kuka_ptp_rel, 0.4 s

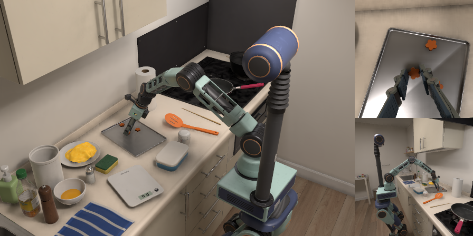R joints -8 52 -19 79 46 34 124, 735 8 29, 41 15 -90, 35 -94 0, 29. Torso joints 350. Base. Camera -483 1178 1194, 51 -66 -55, -79 -61 0

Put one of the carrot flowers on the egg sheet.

PTP_REL {A1 -0.10, A2 -0.75, A3 -0.43, A4 -0.18, A5 -0.38, A6 1.28, A7 0.63}
GRIP(23.8)
